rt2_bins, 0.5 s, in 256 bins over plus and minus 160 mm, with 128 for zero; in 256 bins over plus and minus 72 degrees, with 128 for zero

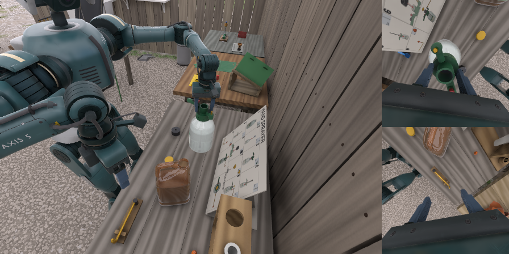R 359 -333 338, 0 1 -100, 86 -50 -1, 73. L 497 117 236, -1 -2 -100, -96 -28 1, 54. Base. Camera 594 -553 746, -16 72 -68, 97 25 3

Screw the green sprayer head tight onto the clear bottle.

0 128 128 128 128 128 128 86 128 128 128 128 128 128 252 128 128 128
